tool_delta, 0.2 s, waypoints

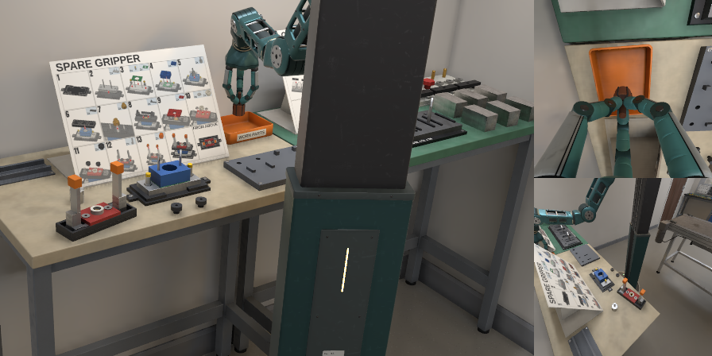R -21 714 2041, 1 100 0, 7 0 -100, 4, tips 0 -10 152, 8 5 152, -9 5 152. Base. Camera 821, 3 42 91, 100 -8 0

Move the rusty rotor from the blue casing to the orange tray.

R500501505500500500498t500515492i482489487m519488487 B500500500
